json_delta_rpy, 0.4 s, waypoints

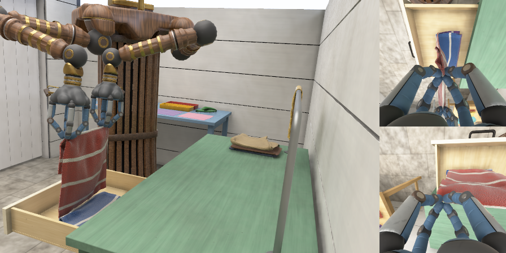R 537 -481 1046, 11 -13 -99, 12 99 -12, 8, tips 0 -14 176, 14 0 176, -2 14 175, -9 0 174. L 397 -304 1047, 11 -14 -98, 12 99 -12, 11, tips 0 18 176, 13 -2 174, 1 -13 176, -11 2 174. Base. Camera 1642 -675 1343, -82 53 -22, 53 85 7

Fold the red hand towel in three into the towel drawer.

{"right": {"position": {"x": 8.3, "y": 6.3, "z": -8.4}, "grip": 0.00, "thumb": {"thumb_x": 0.0, "thumb_y": 3.1, "thumb_z": -2.2}, "index": {"index_x": -8.1, "index_y": 0.5, "index_z": -4.4}, "middle": {"middle_x": 1.5, "middle_y": -7.3, "middle_z": -3.9}, "ring": {"ring_x": 4.8, "ring_y": -0.1, "ring_z": -2.6}}, "left": {"position": {"x": 8.3, "y": 6.5, "z": -8.5}, "grip": 0.00, "thumb": {"thumb_x": 0.0, "thumb_y": -4.6, "thumb_z": -2.6}, "index": {"index_x": -5.3, "index_y": 2.6, "index_z": -2.4}, "middle": {"middle_x": -1.0, "middle_y": 8.4, "middle_z": -4.8}, "ring": {"ring_x": 5.5, "ring_y": -2.2, "ring_z": -3.1}}}
